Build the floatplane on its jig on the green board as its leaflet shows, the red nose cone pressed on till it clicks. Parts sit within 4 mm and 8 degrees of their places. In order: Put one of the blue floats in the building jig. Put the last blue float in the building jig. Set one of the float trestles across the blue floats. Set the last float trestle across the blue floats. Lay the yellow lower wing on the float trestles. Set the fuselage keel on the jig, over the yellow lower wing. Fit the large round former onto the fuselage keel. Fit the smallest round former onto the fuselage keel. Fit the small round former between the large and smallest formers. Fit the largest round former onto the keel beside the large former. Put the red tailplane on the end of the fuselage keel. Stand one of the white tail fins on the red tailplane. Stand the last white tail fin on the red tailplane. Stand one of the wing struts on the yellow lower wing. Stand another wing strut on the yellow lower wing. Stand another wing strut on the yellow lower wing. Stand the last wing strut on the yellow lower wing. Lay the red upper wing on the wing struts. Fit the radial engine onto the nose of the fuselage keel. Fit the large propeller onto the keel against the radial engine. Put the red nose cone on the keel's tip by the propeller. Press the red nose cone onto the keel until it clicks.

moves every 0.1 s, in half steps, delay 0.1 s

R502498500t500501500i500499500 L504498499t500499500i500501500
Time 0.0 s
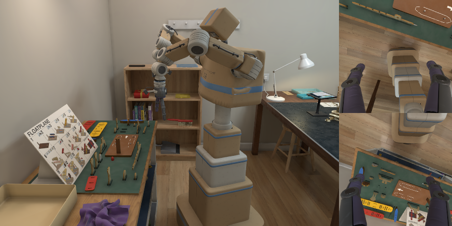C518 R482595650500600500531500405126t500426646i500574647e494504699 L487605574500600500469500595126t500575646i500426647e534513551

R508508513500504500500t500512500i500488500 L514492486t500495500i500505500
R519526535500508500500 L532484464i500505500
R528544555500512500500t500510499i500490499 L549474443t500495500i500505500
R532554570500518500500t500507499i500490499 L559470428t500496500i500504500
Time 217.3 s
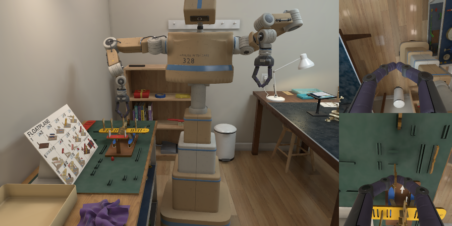C518 R425632646500600500600500499000t500493645i500506646e405525681 L617566572500600500401500512000t500509645i500495646e658489604

R571472430
R571470430501500496500
R571466432e514508395
R571466434e518500394
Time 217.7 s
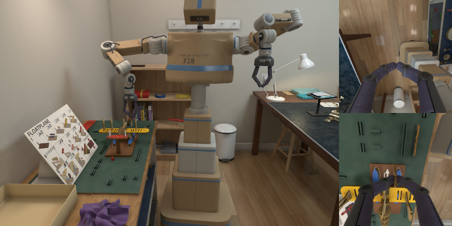C518 R440626631502600500600498499000t500493645i500506646e405530662 L617566572500600500401500512000t500509645i500495646e658489604

R569472430500500498500e528498393
R563484429e538500398
R552494435500500498500
R538502447
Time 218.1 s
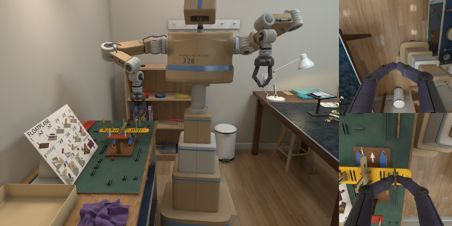C518 R455621615503600500600497499000t500493645i500506646e411530639 L617566572500600500401500512000t500509645i500495646e658489604

R520502473
hold
R500498502
hold
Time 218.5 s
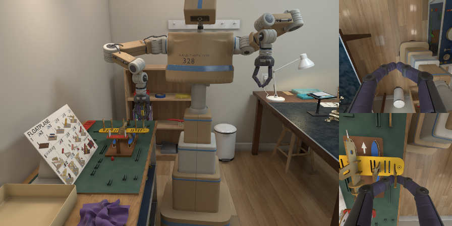C518 R460622608504600501600496499000t500493645i500506646e415531631 L617566572500600500401500512000t500509645i500495646e658489605

hold
R502506502498500498500
R501514504
R501512504
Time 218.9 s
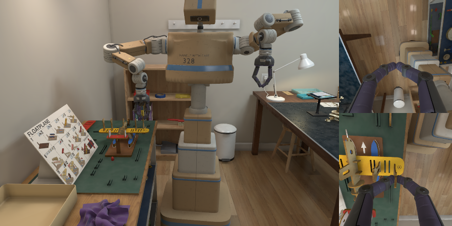C518 R460623608505600500600495499000t500493645i500506646e415531632 L617566572500600500401500512000t500509645i500495646e658489605

hold
R500498502
hold
hold
hold
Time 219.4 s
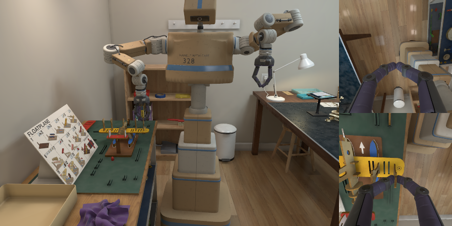C518 R460624608505600500600495499000t500493645i500506646e415532632 L617566572500600500401500512000t500509645i500495646e658489605

R504502503
R505506505
R503504505
R500500502
hold
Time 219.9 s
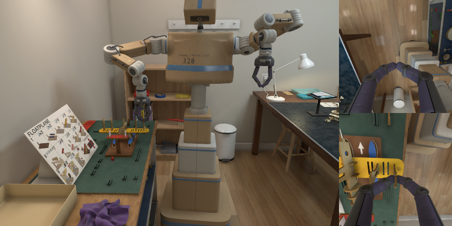C518 R461626608505600500600495499000t500493645i500506646e415533632 L617566572500600500401500512000t500509645i500495646e658489605

hold
hold
hold
hold
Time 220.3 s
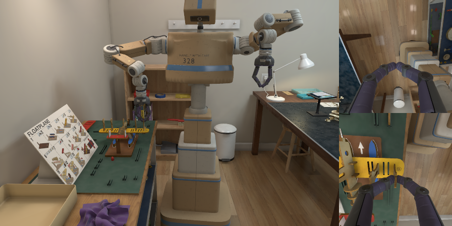C518 R460626608505600500600495499000t500493645i500506646e415533632 L617566572500600500401500512000t500509645i500495646e658489605

R500498502
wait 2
Rt500521488i500467478
Rt500507497i500488495
Rt500499500i500501500
Rt500497500i500503500
Rt500496500i500504500
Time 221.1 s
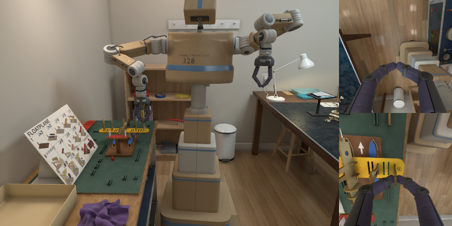C518 R460626608505600500600495499000t500491645i500507647e415533632 L617566572500600500401500512000t500509645i500495646e658489605

Rt500493500i500507499
Ri500506500
Rt500498501i500504500
R500494502
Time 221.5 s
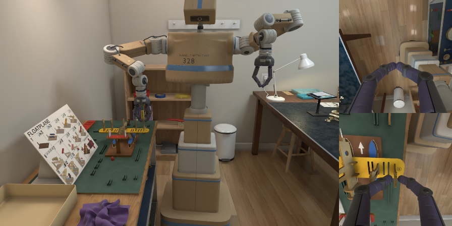C518 R460626608505600500600495499013t500484645i500513646e415533632 L617566572500600500401500512000t500509645i500495646e658489605

R499478504
R497462504
R486464510
R471472518
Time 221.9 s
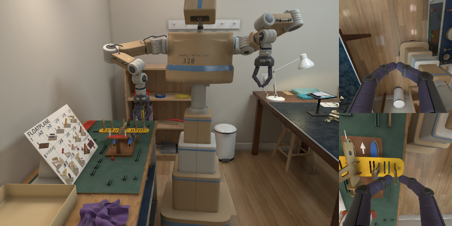C518 R460622608505600499600495499014t500485646i500515646e414531633 L617566572500600500401500512000t500509645i500495646e658489605

R449476531
R429478542500502500500
R420484549
R418494550500500502500
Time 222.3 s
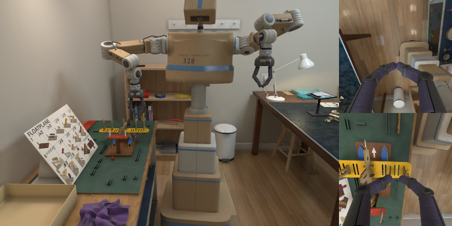C518 R449617614505600499600495498014t500485646i500515646e408527646 L617566572500600500401500512000t500509645i500495646e658489605

R418508550
R420520549500500502500
R420524551497502504500
R420524551
